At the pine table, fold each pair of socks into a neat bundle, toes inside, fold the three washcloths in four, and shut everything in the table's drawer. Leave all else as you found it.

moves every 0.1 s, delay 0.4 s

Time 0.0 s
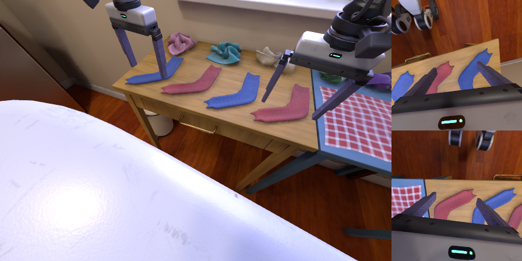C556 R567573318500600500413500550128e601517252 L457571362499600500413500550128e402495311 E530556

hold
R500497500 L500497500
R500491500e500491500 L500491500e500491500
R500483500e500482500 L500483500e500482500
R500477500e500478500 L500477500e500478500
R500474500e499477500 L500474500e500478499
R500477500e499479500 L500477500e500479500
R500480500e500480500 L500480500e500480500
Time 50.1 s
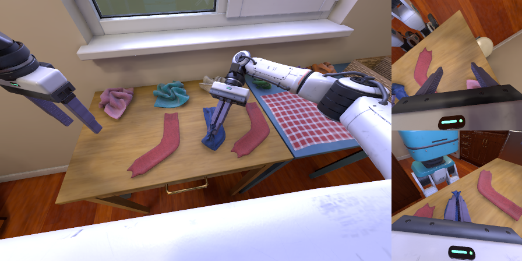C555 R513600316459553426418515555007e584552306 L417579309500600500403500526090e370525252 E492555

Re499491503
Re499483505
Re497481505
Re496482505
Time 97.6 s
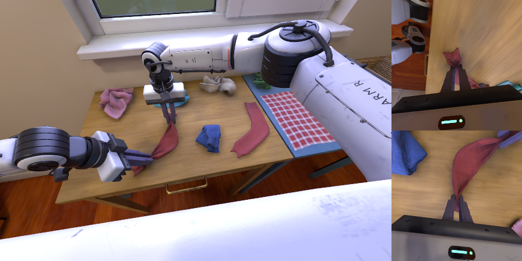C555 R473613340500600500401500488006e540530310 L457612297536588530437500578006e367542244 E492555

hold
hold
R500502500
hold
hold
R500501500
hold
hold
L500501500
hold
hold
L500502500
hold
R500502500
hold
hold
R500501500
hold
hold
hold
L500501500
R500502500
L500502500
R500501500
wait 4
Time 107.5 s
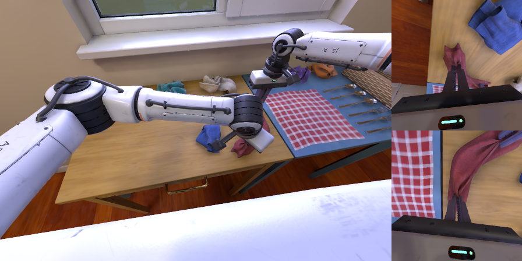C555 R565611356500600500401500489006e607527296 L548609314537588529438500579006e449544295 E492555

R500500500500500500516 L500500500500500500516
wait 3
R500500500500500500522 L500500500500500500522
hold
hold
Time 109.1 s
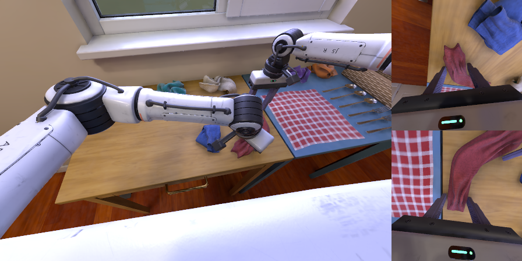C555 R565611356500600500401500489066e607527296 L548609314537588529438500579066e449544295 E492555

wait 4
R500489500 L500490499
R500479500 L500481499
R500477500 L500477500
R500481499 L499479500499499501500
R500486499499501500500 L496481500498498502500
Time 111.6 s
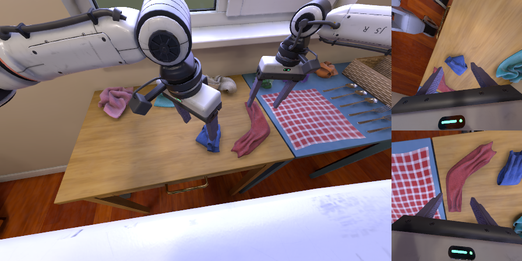C555 R563593343500600500400500508088e614520288 L499581309517597514424504565088e414527291 E492555

R486503472507514495500 L451496499495495505500
R486503473506514495500 L455496500496495505500
R487503475506514495500 L460497500496495505500
R488503479508513495500 L465498501496495504500
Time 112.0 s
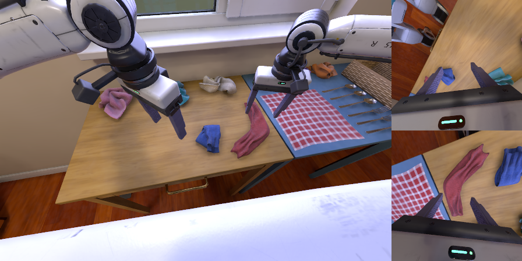C555 R559595334509599510404506527088e616519286 L477579308510599509419503559088e399527284 E492555

R489504483509511495497 L470499501497495503500
R490504485509510495500 L475500501499495502500
R491504486509509494495 L477500502500495501500
R491505488509508495500 L480500502500495500500
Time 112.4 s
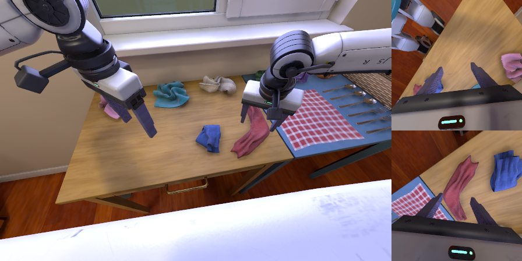C555 R553596322520596518412509547088e611516290 L457577307503600503415501552088e388527276 E492555

R491506489510508495500e465499519 L482500502500495500500
R492506490509508496500e463498516 L484500501500495501500
R492506491508507496496e465504515 L486500501500496501500
R494506492508506496500e467507513 L488500502500496500500
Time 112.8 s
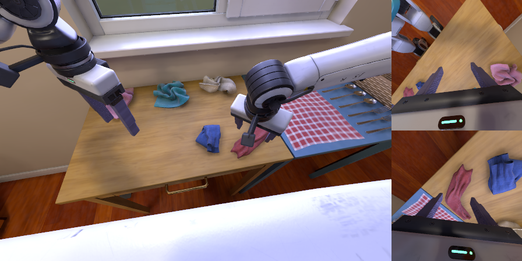C555 R549598315531591528422508562087e599514299 L445577308500600500411500546088e382527271 E492555

R494506493507506496500e466500510 L491501502500497500500
R494505494506505497500e466496506 L493501501500497500500
R495504496505505497500e471497504 L494500501500497500500
R498502498503503498500e483499502
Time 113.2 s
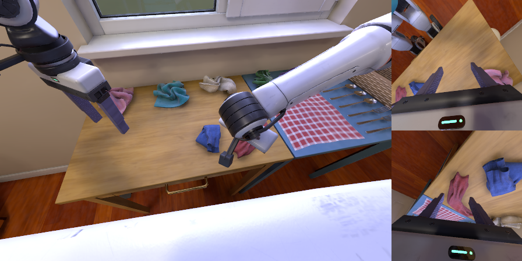C555 R545600310541584536430504571079e584515306 L438577308500600500408500539088e379528266 E492555

hold
hold
L500500500
R499501500
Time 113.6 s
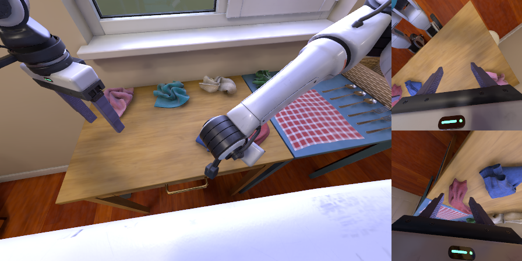C555 R542602308549577540436500577079e569515310 L434577309500600500406500534088e377528264 E492555

R499505500
R500510500
R500513500
R500515500
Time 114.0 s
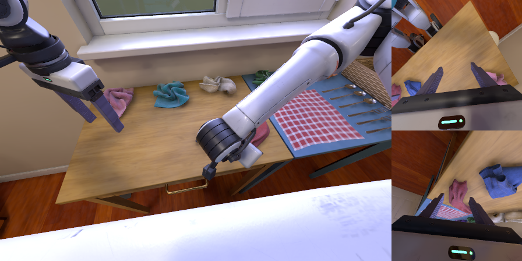C555 R542603308550577541436500577079e568515310 L434577309500600500406500534088e377528264 E492555

R500514500
R500511500
R500507500
hold
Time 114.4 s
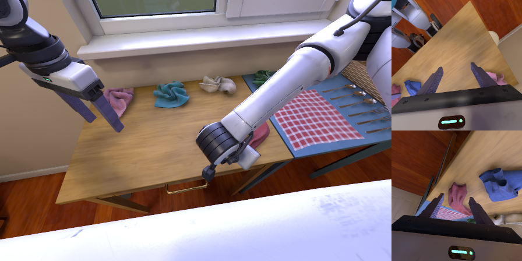C555 R542606308550577541437500577079e567517311 L434577309500600500406500534088e377528264 E492555

R500500500
hold
hold
hold
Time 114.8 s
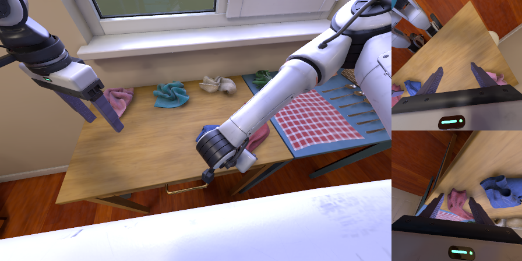C555 R542611308550577541436500577079e565521311 L434577309500600500406500534088e377528264 E492555

R500501500
R500502500
R500502500500501500488
hold
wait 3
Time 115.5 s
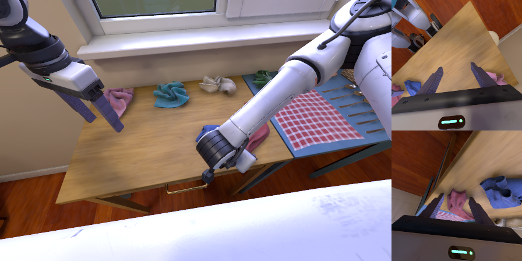C555 R542612308550577541437500577079e565521311 L434577309500600500406500534088e377528264 E492555

hold
R501502500500499500489
hold
R501502500500500501497
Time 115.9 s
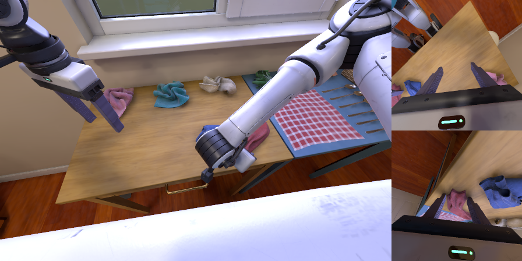C555 R542612308550577540437500578067e565521311 L434577309500600500406500534088e377528264 E492555

hold
R500503501500500500490
hold
R500502501500500500490
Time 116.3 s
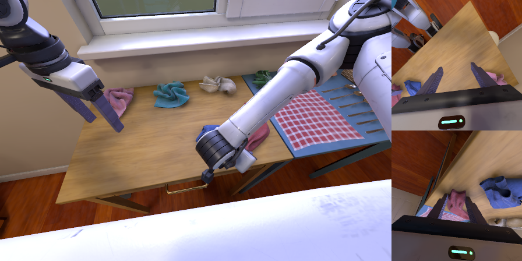C555 R542612308550577541437500577054e565521311 L434577309500600500406500534088e377528264 E492555

hold
hold
hold
R501502500500500501490
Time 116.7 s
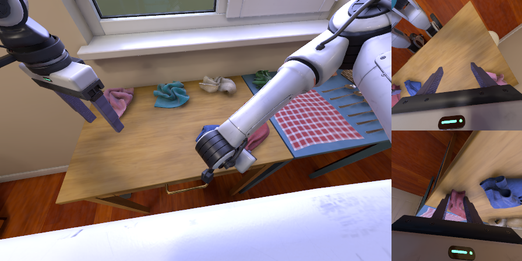C555 R542612308550576541437500578035e565521312 L434577309500600500406500534088e377528264 E492555

hold
R501502501500500500497
hold
R500501502500499500490
hold
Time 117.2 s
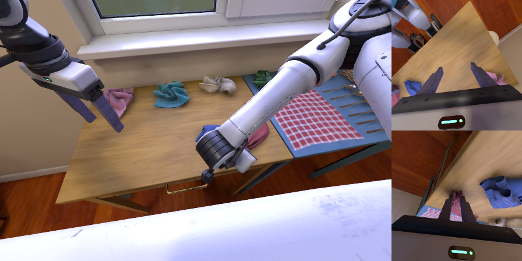C555 R542612308550577541437500578024e565521311 L434577309500600500406500534088e377528264 E492555

R501502501500500500497
hold
R500502500500500500495
R501502500500500500495
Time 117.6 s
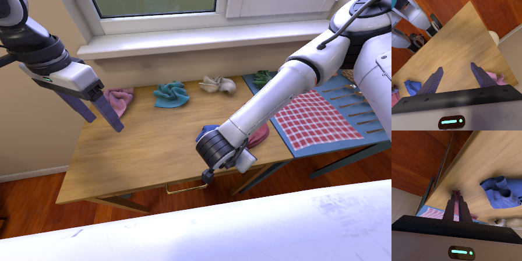C555 R542612308550577541437500577012e565521311 L434577309500600500406500534088e377528264 E492555

hold
hold
hold
hold
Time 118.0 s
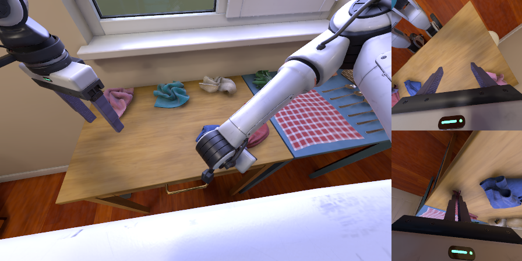C555 R542612308550577541437500578008e565521311 L434577309500600500406500534088e377528264 E492555

R501499501498500502500
R501498501495500504500
R501496501494500505500
R501495501494500505500
R501494501494500505500
R502493501493500506500
R502493502493500506500
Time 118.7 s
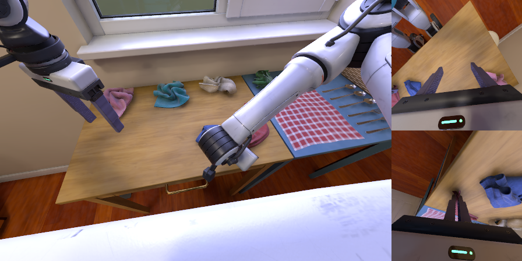C555 R542611308547579538437501578008e569520311 L434577309500600500406500534088e377528264 E492555

R502493502492500506500
R502493502492500507500
R503493502491500507500
R503492503491500507500
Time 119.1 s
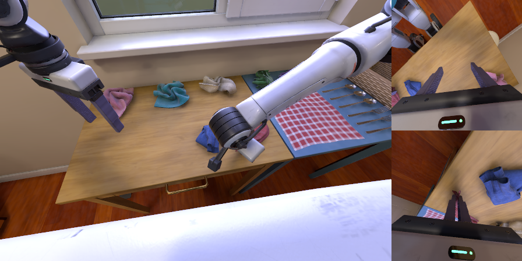C555 R543608308540586530437503577007e580516308 L434577309500600500406500534088e377528264 E492555

R503493503491500508500
R504493503490500508500
R505492504490500508500
R505492504490500508500
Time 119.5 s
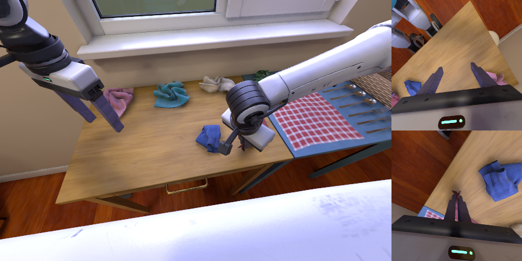C555 R544605309531593518436506577007e593515302 L434577309500600500406500534088e377528264 E492555

R506494504490500508500
R506496504490500508500
R506496505490500508500
R507497505489499508500
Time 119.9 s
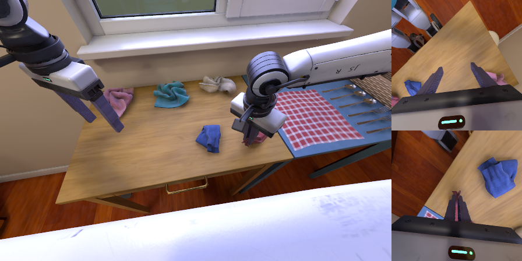C555 R546602311519598504435509576007e604516296 L434577309500600500406500534088e377528264 E492555

R508497505489499509500
R508497506490500509500
R509497506490500508500
R509498506489500508500
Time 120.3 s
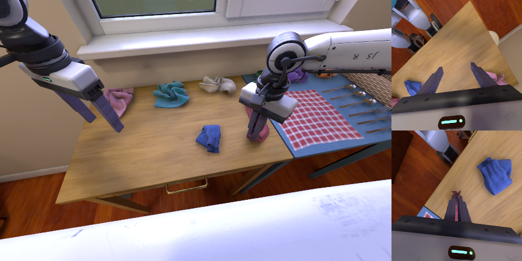C555 R548599313506599489434512574007e612519290 L434577309500600500406500534088e377528264 E492555

R508498507489500509500
R508498507490500508500
R507498507490500508500
R506500507490500508500
